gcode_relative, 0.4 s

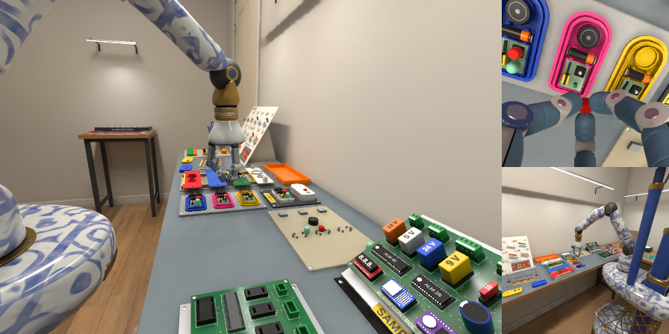R 458 223 84, 2 1 -100, 99 -16 2, 8, tips 0 -12 146, 11 6 146, -11 6 146. Base. Camera 378 -347 265, 23 94 -26, 97 -24 2

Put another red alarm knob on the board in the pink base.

G91 G1 X-7.3 Y7.4 Z-12.1 A-0.3 B0.1 C-0.2 S0.0
